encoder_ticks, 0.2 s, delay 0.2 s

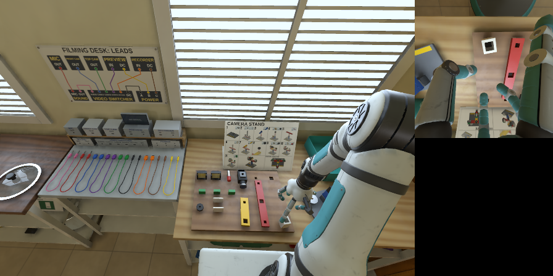R joints 27 28 128 1 24 -65, 417 -179 928, 0 1 -100, 81 59 1, 54, tips 0 -34 146, 112 -37 130, 21 28 146, -21 28 146, -112 -37 130. Torso joints 772. Base. Camera 23 188 1720, 70 3 -71, 4 -100 0
2356,2363,3509,2063,2320,1314,54,0,-34,146,112,-37,130,21,28,146,-21,28,146,-112,-37,130,772,0,0,2048

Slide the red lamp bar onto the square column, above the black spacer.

2217,2438,3482,2060,2271,1012,53,0,-34,146,113,-37,129,20,27,146,-21,29,146,-113,-36,129,772,0,0,2048
